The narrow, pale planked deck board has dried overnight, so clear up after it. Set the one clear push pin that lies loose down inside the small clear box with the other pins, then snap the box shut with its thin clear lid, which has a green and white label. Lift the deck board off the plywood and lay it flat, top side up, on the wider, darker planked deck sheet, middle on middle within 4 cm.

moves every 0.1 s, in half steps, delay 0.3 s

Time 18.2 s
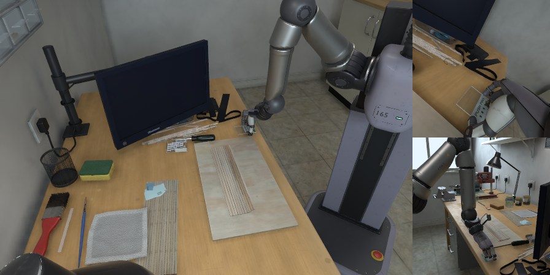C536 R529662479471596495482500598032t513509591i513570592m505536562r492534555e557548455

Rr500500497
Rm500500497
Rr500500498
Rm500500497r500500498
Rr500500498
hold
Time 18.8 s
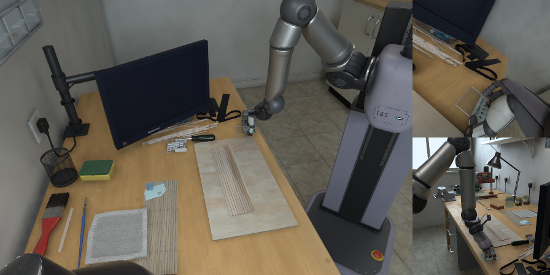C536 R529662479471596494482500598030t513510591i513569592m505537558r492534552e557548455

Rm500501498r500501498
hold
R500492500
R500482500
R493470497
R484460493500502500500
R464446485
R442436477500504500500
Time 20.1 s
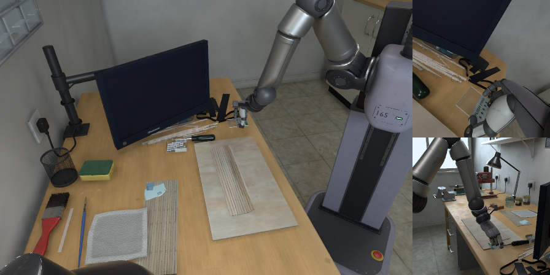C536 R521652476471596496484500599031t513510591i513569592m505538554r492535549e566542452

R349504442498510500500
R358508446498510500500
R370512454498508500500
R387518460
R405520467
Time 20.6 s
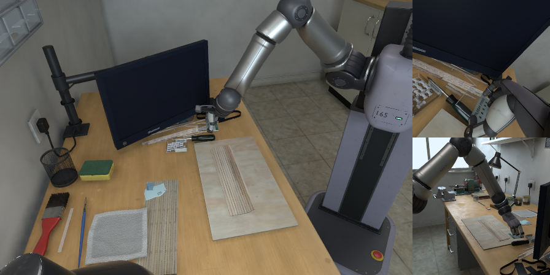C536 R494648466471596498489499599031t513510591i513569592m505538554r492535549e556550457

R419524472
R434522477
R456516485
R476508491
hold
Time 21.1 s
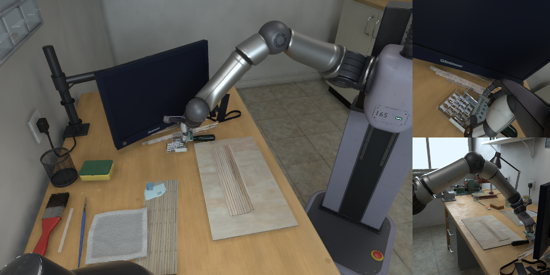C536 R471652458472596498493500600031t513510591i513569592m505538554r492535549e544567455

hold
R502498500
hold
R502500500
R502506498
R502514498500498500500
R502518498
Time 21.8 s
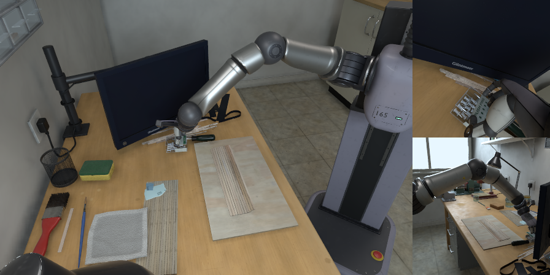C536 R465654456471596498493500600031t513510591i513569592m505538554r492535549e541574454

R502516498
R502512498500498500500
R502510500
hold
Rt500505499i501495499r500501499
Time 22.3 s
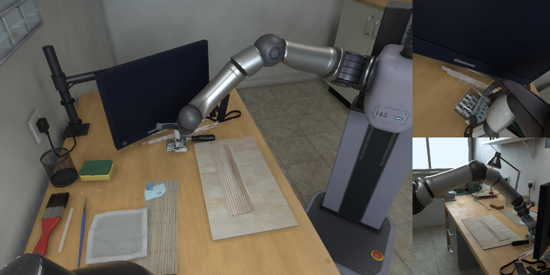C536 R465657455471596498492500600031t513510591i513569592m505538554r492535549e540575453

hold
hold
hold
Rt499502500i500497500
Rt500499500i500499500
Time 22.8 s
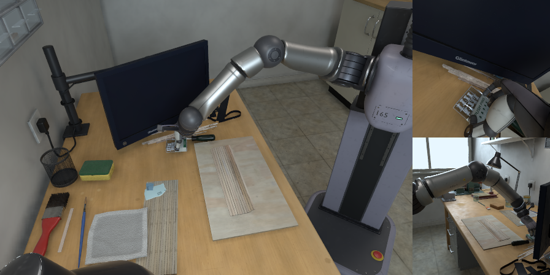C536 R465658455471596498491500600030t514510591i513569592m505538554r492536548e540576453

Rt500498500i500501502
R502502500t500497501i500503504
hold
hold
hold
hold
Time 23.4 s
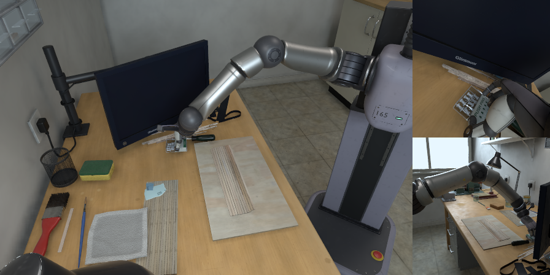C536 R465658455471596498491500600034t514508592i513571594m505538554r492536548e540576453

hold
R504476499
R506458499500498500500e513468501
R510452498502482498500
R516464497505462493500t500499501i500499498m500499503r500499503
R520476496508442488500m500500505r500499504
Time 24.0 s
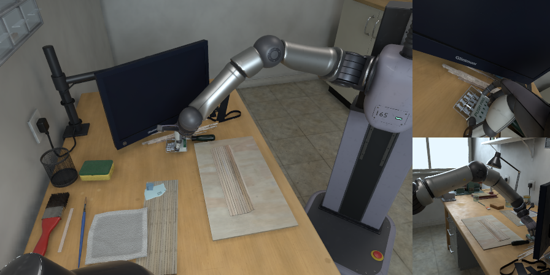C536 R465657455471596498491500600035t514507592i513572596m505538554r492536548e540576453

R523484493511428483500t499500501m500500505r500499505
R527486490510418481500t499500500m500500505r500499504
R529488490512416479500r500499504
R531490490510414480500
R531490490510414480500e520464547
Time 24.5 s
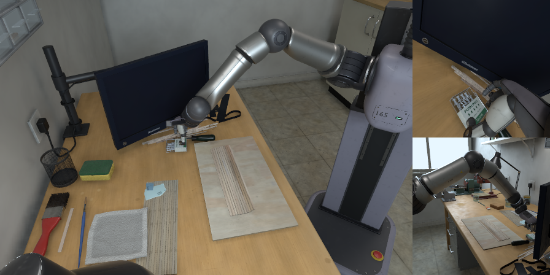C536 R468652455477597494466498594035t513507593i513571594m505537559r492535552e544566456

R531490490510416481500e519470551
R528490488510420481500e515478554
R524492489509430486500
R519494492506446489500
R513496495505466493500
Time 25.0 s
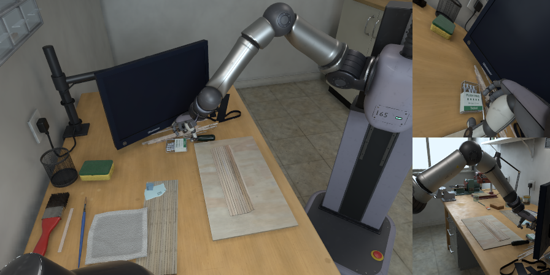C536 R474649452497600495416500554035t513507593i513571594m505537562r492534555e548558465

hold
hold
R502498498500498500500
hold
hold
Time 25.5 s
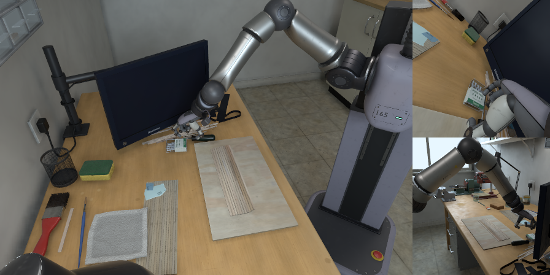C536 R477649451504600499404504527035t513507593i513571594m505537562r492534555e550556473

R502498500i500501500
Rt500499503i500503504m500500504
Rt501495508i502508509m499504520
Rt501489510i505514510m499524537
Rt500486508i504511507m499544537
Rt502488503i505508502m500544523
Rt499494500m502533507
Rt499498499
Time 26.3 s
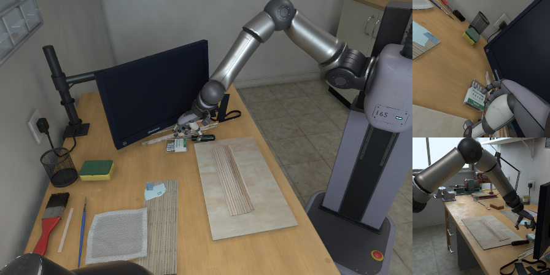C536 R477649451504600499404504527047t513501600i515581602m504541583r492534555e550556473

hold
R502500500
R502514500t500499500
R502530500
R500538500
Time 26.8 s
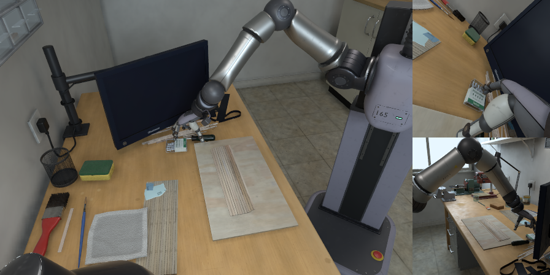C536 R477649451504600499404504527081t513490603i520589604m505589606r492534555e550556473

R500538500
R500534500
R504534501m500501500
R502542502
R502548502
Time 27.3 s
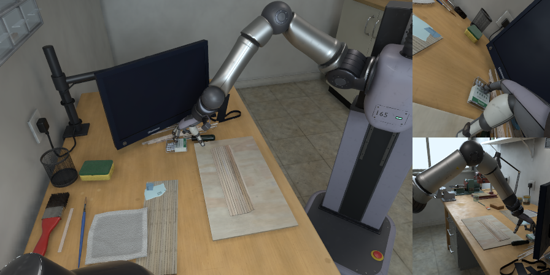C536 R477653451504600499404504527081t513489603i520589604m506589606r492534555e548558471

R502548502
Rm501501503
hold
R503542504i501501500m501501504
Rm502501505
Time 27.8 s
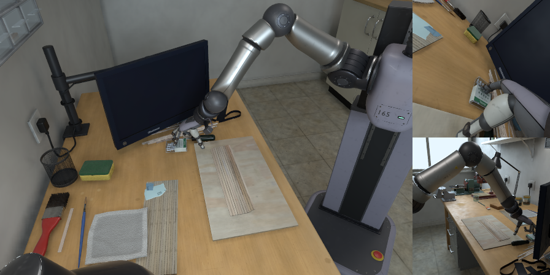C536 R477655451499600500404499527081t513489603i520589604m505590603r492534555e547560468

hold
R503540504
R503530504
R503518504
R503504504m503502503
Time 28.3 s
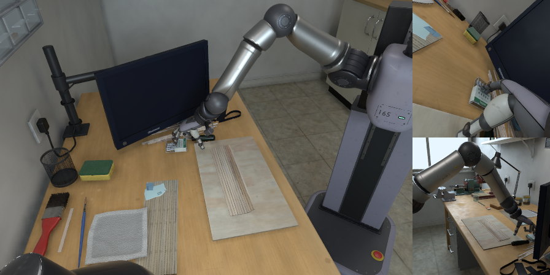C536 R477655451497600501404497527081t513489603i520589604m504589604r492534555e547560466

R503490504
R506472499
R511452492496498491500m502502500
R527442472497492495500m500500499
R547446453500486498500m498499498
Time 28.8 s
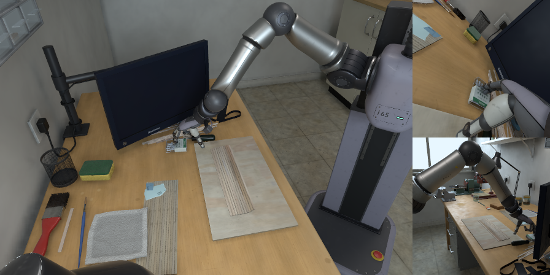C536 R477654451500600500404500527081t513489603i520590604m506590607r492534555e548558469

R570466426500476502500e537454472
R586486404501466504500
R600502391501460504500
R606508384501458504500
R605510386499460504500
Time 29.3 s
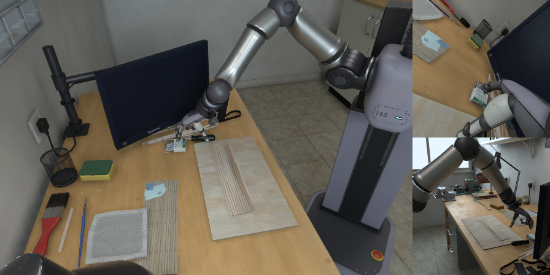C536 R483646445503600499402503521081t513489603i520590604m506590606r492534555e553552472

R600510393499462504500
R586510411498468502500e509494476
R567508431500474502500e503500483
R542504456
hold
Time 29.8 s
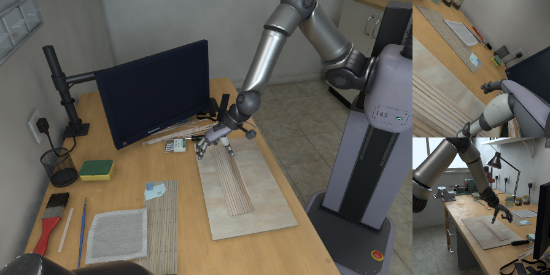C536 R500646425500600500400500496081t513489603i520590604m505590606r492534555e559546461

R508498490500496500500
R504498497
hold
hold
R500520502t500504501i500496501m500496499
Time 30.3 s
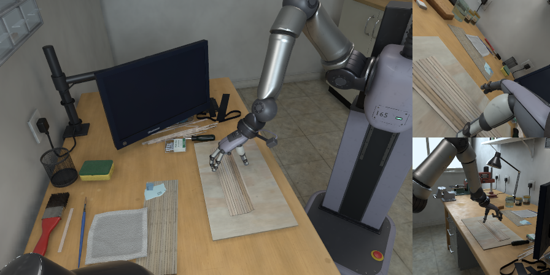C536 R511648414499600500402499483081t513489603i520590604m505590606r492534555e559546458

R501542506t500509502i499493502m500495500r500500499
R501552506t500502501i500497501m500497500r499500500
R501546506t499500500r500500501
R501536504t500498500r500500501
R502528502
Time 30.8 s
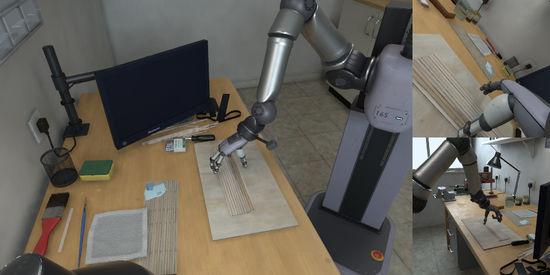C536 R511651414499600500402499482078t513495605i520585606m505586605r492534555e558547458

R502518500
R502510500
hold
hold
hold
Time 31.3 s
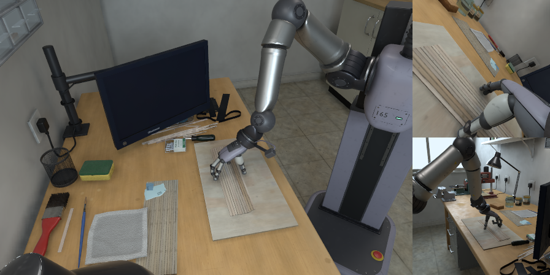C536 R511658415499600500402499482080t513493604i520586605m505586605r492534556e553552458

R502500500t500508500i500492500m500491500
R502498500t500512500i500489500m500488500
R502496500t500511500i500490500m500488500
Rt500499500i500501500
Rt500505501i499499500m500499500r500500499
Rt500510500i499495500m500496500r500500498
